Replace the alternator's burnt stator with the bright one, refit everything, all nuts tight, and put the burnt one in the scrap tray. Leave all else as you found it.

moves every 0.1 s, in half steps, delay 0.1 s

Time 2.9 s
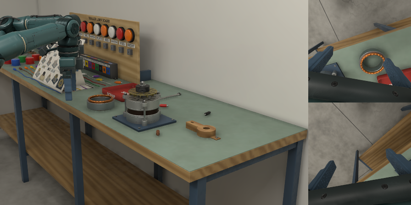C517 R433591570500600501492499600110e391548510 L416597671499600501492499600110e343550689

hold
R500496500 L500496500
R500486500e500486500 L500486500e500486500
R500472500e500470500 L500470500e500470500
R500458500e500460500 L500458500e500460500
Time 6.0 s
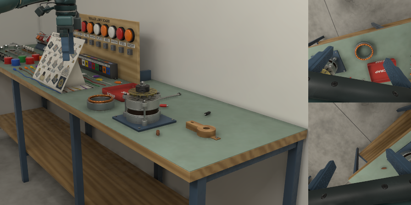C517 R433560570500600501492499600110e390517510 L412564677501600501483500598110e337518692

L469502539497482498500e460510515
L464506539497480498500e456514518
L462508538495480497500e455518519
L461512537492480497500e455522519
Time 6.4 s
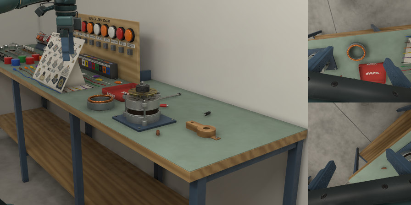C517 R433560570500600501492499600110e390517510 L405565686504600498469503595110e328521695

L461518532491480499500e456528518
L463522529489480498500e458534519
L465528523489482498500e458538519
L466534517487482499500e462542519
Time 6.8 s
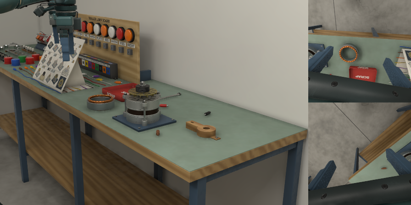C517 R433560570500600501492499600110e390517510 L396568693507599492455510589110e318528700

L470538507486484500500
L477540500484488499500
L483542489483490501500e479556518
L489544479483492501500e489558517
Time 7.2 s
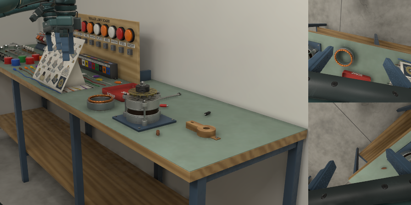C517 R433560570500600501492499600110e390517510 L389576695510598482445520581110e311538704

L496544469485496502500e498558515
L501542461485498502500e506556513
L506538452485502502500e511556512
L510532445487504502500e521554511
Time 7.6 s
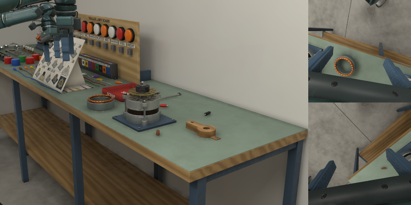C517 R433560570500600501492499600110e390517510 L388586689510595470441530575110e310551707

L515528438489508503500e530548509
L517522435492510502500e538540507
L517518431493512503500e543538503
Re500500500 L515512430496514502500e548528502
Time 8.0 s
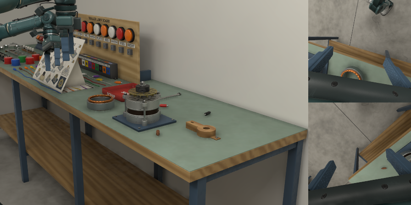C517 R433560570500600501492499600110e390517510 L391592676507592461444535575110e316561709

L515506430500514500500e549518500
L514502424503516499500e558512498
L511500429504516500500e556502497
Re500498500 L507498439507516500500e551492494
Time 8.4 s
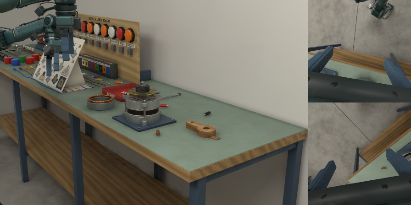C517 R433560570500600501492499600110e390516510 L394594661502592460452535580110e327566709

Re499500502 L505494447510514499500e550486491
Re498500503 L500494451513514498500e547482489
L500494455514512500500e542476489
L498494461515512498500e537472490
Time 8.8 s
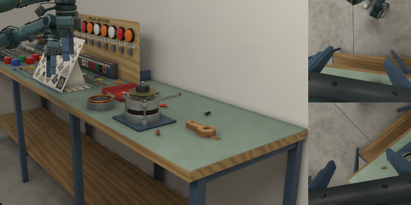C517 R433560570500600501492499600110e390516510 L395594650498594466460530587110e338563707

L497494467515510498500e533468488
L495494474515508498500e529466487
L495494481517508496500e525466487
L495496485517506496500e523468486
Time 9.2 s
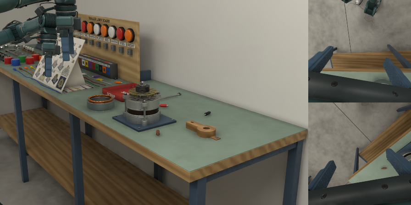C517 R433560570500600501492500600110e390516510 L394593641496598479469519593110e346556704

L496496488515504498500e519472488
L495496490514504497500e515472488
L496496495512504496500e509472489
L497496498511502497500
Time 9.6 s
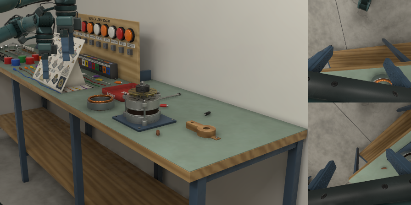C517 R433560570500600501492499600110e390516510 L393592638498600491473508596110e350550702

L497498498510500499500e508478491
L498498499508500498500
L498498499506502499500
L498498499503502499500
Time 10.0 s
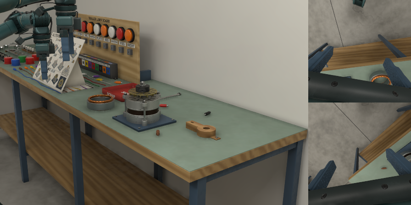C517 R433560570500600501492499600110e390516510 L393591638500600499474501597110e352545700

hold
hold
hold
R500500500500500500460
R500500500499500502460
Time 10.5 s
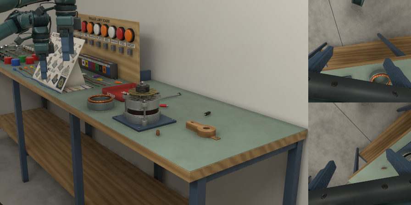C517 R433560570500600501492499600110e390516510 L393591638500600500475500597110e352545699

R500500500499500502460
R500500500500500500460
R500500500500500500460
R500500500500500500460
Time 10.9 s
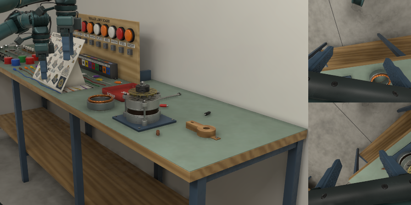C517 R433560570500600500492500600078e390516510 L393591638500600500475500597110e352545699

R500500500500500500460
hold
hold
hold
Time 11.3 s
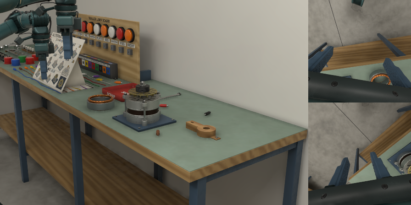C517 R433560570500600500492500600042e390516510 L393591638500600500475500597110e352545699

hold
hold
R499500502
R499502506504504500500
R494502513508508503500
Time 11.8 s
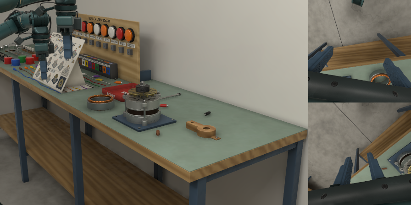C517 R433560570500600501493499600033e390516510 L393591638500600500475500597110e352545699

R492504516511512505500
R489504521515514507500
R487504529518518509500
R483502534521524511500e498500492
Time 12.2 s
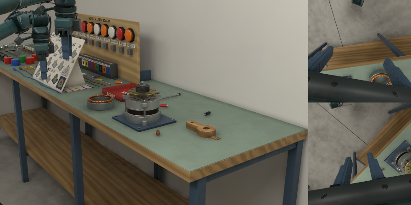C517 R431560575496599510503490599033e391517509 L393591638500600500475500597110e352545699

R480500539525530516500e497498489
R477494545528534520500e500502486
R475492548529536525500e502504485
R476486551530542531500e501506484
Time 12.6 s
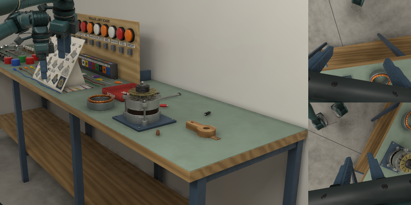C517 R427560584488594531528473592033e391518506 L393591638500600500475500597110e352545699

R476478554532546536500e500506481
R475470555533550542500e501508479
R478462555533554549500e500508477
R483456551532556558500e500508477
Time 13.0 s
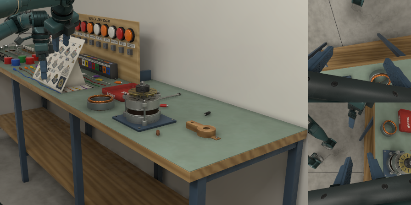C517 R422556594480581555561467572033e391519503 L393591638500600500475500597110e352545699

R490448546532558567500e499508476
R498442541532560574500e499510476
R507438535532560581500e498510473
R518438528530558589500e498510473
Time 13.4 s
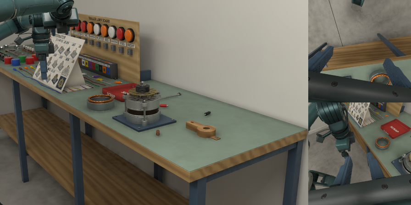C517 R420543606478549585597501524033e391520498 L393591638500600500475500597110e352545699

R532440517529558598500e498512473
R542446507530558603500e496514472
R553452495530556611500e495512471
R562464484530552615500
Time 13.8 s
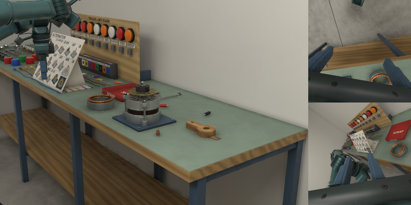C517 R427530609495516599573568492033e390523492 L393591638500600500475500597110e352545699

R570482475532552619500
R573500465533550622500
R572518455535548623500
R567538450536550624500
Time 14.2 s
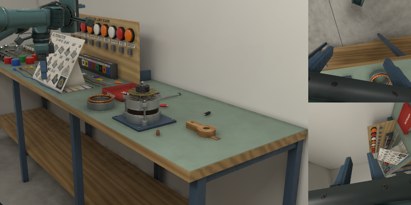C517 R441527603523502597499600498033e389525486 L393591638500600500475500597110e352545699

R558556444536550624500
R548574438535550623500e491510476
R536588435534552620500e490508478
R520598434534556615500e490510478
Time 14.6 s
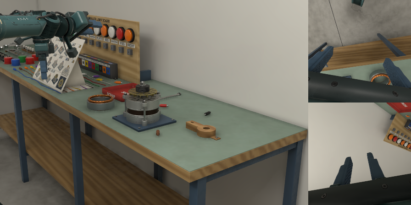C517 R454542589555517582422546543033e388529480 L393591638500600500475500597110e352545699

R502604433530558611500e490510478
R486606432525560607500e491510480
R472604431521562603500
R462596429515564594500
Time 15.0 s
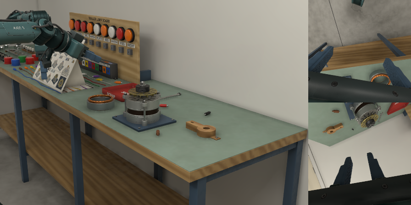C517 R453564574560551562445470578033e386531475 L393591638500600500475500597110e352545699

R452584430507566587500e495510485
R449568431502562577500e497510489
R448552435497556566500e498508492
R454538438491552556500e499506494
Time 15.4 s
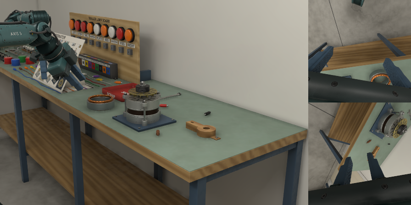C517 R443581559543581540512451586033e384534471 L393591638500600500475500597110e352545699

R459526441488548546500e499504497
R463514446487542539500e501504498
R465506450486538534500e501504498
R469502455485532528500e501504498
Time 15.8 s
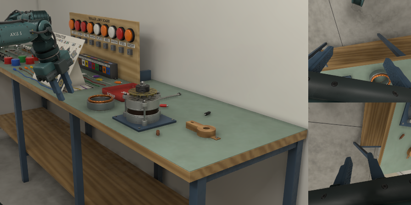C517 R433586546523595521555469577033e384535470 L393591638500600500475500597110e352545699

R471498459485528524500e502502501
R476496464487526520500e501504498
R480494468489522517500e502502501
R481494474489516514500e502500501
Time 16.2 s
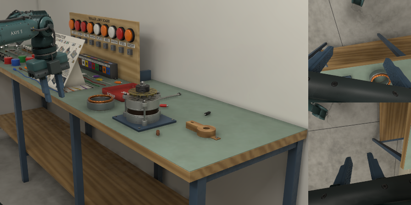C517 R427586538509599508575488565033e384536470 L393591638500600500475500597110e352545699

R485494479491514511500e502500501
R487494483492512509500e502502501
R491496488496508507500
R494498494497504505500
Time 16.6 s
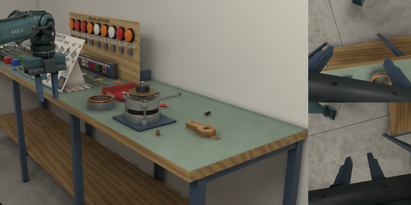C517 R424584533501600501581498558033e384536469 L392591638500600500475500597110e352545699

hold
R500500500
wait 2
B501500501
B507502507
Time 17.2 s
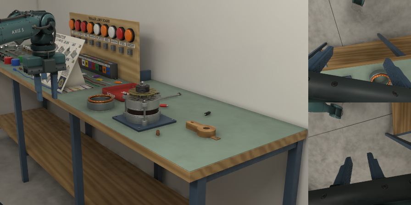C517 R424584533500600500582500557033e384536470 L393591638500600500475500597110e352545699

B517506517
B528510528
B537514538
B545517546
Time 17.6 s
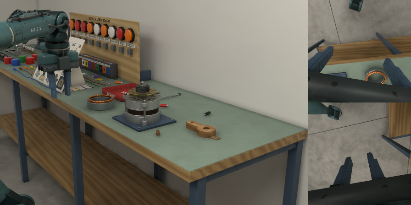C517 R434584543500600500578500562033e396536476 L397591646500600500469500595110e353545704

B552519553
B557521558
B560523562
L500502503 B561524563
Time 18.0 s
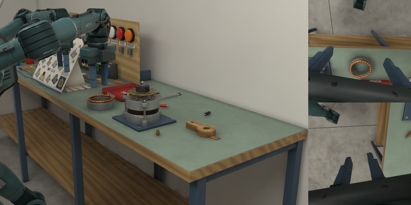C517 R460584575500600500567500574033e431536501 L406591671500600500453500588110e353545719

B560524562
B557523559
B553521555
B548518549
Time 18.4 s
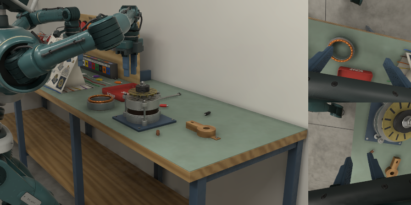C517 R482584616500600500552500585033e467536538 L411591700500600500438500578110e349545738

B541515542
B531511533
B522508523
B512504512
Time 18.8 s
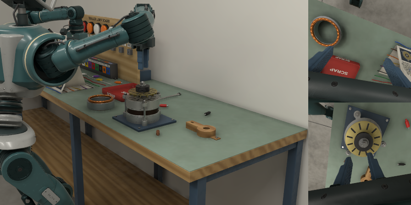C517 R491584644500600499541501591033e488536568 L411591719500600499429500570110e345545750

hold
hold
hold
hold
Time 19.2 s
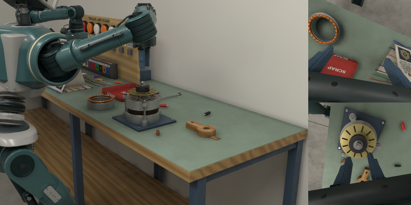C517 R492584646500600500540500591033e491536573 L410591720500600500428500569110e344545752

hold
hold
hold
R496524500
R493550499499500498500
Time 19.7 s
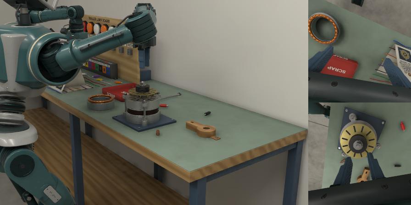C517 R492584647500600500540500591033e491536572 L410591720500600500428500569110e344545752

R493564499
R494566501
R496554500
R497534499
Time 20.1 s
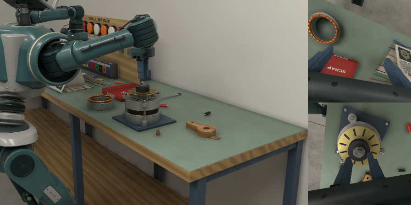C517 R490597647501600499540500591033e493541573 L410591720500600500428500569110e344545752

R500516500
hold
hold
R500498500500500500467
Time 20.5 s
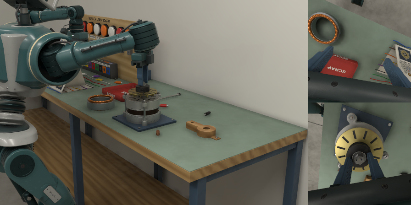C517 R490602647501600499540500591033e493543573 L410591720500600500428500569110e344545752

hold
hold
hold
hold
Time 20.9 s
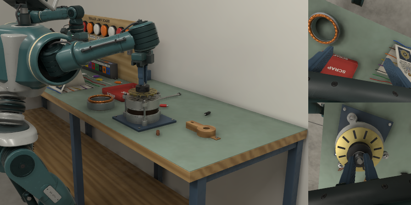C517 R490601646501600499540500591018e493543572 L410591720500600500428500569110e344545752

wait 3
R493500495
R487500491500492500500
R487500491498454501500e499498494
R487500493496412502500e501502497
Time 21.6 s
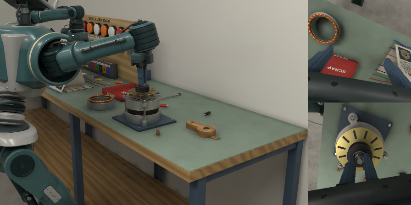C517 R489601646502600501534499594018e493543571 L411591721500600500428500569110e344545752

R489500492495392503500e502508499
R489500492496388504500e503512501
R489500492496386504500e503512501
R489500492495386503500e503508501
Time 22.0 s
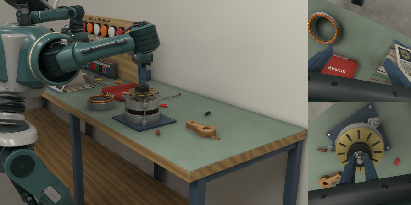C517 R489601646502600501468500595018e493544571 L411591721500600500428500569110e344545752

R489500492495388503500
R491500491495388503500
R491500491495388503500
R491500491495386503500e502506499
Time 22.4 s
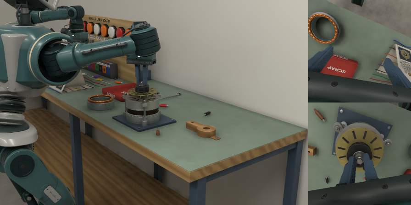C517 R489601646502600501405502530018e494547571 L411591721500600500428500569110e344545752

R491500491495386503500e501504502
R491500491495388503500e502508504
R492500493495388503500e503510501
R492500493495388503500e503510501
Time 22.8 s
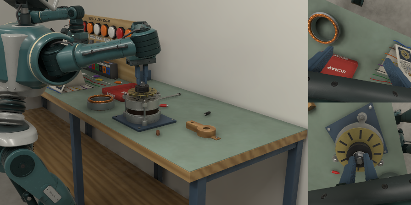C517 R489601646502600501414503449018e494548571 L411591721500600500428500569110e344545752

R492500493495388503500e502508504
R492500493495386503500e501504502
R494500492495388503500
R494500492495388503500
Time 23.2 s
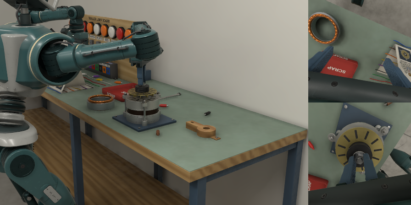C517 R489601646502600501480501402018e495550571 L411591721500600500428500569110e344545752

R492500493495388503500
R495500494496394502500e501506502
R500500500497432504500
R506500504
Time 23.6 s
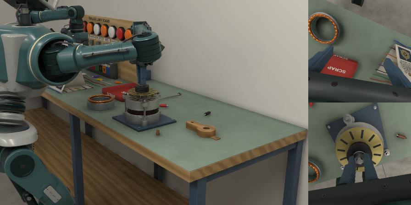C517 R489601646502600501554499416018e495552572 L411591721500600500428500569110e344545752

R506500504
hold
hold
R503500501501500497513
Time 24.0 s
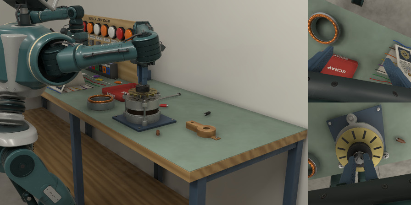C517 R490601646500600499557499418018e495552573 L410591720500600500428500569110e344545752

hold
hold
hold
R502500504
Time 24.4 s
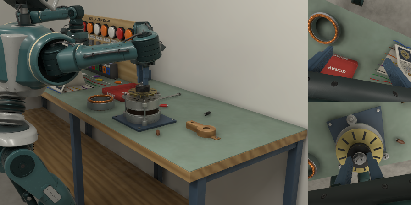C517 R490601647501600500557499418031e496552573 L410591720500600500428500569110e344545752

R509500518
R514500533
R497500542
R473500540
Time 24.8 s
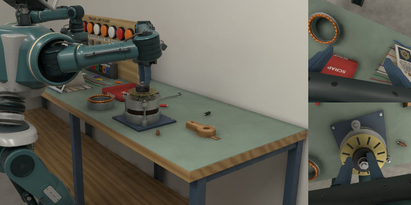C517 R492601650501600499557499418031e496552576 L410591720500600500428500569110e344545752

R463500516
R469500487
R468500471e497494477
R471500465
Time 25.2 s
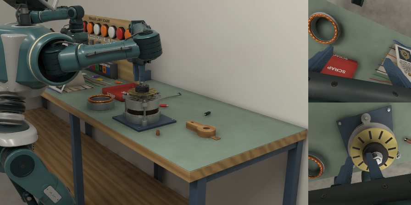C517 R485601654501600500558500418030e496552581 L410591721500600500428500569110e344545752

R497502459498500501500
R525502456
R540502478
R538502510
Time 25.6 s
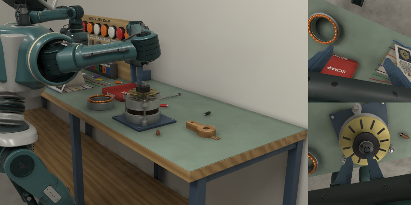C517 R485601646500600500558500418031e495552573 L410591720500600500428500569110e344545752

R537500528
R530500532
R503500537
R475500539e502490539
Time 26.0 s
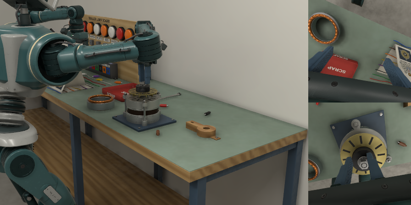C517 R492601651501600499557499418032e496552577 L411591720500600500428500569110e344545752

R464500518e500490518
R467500488e498496492
R467502470e498500479
R472502467
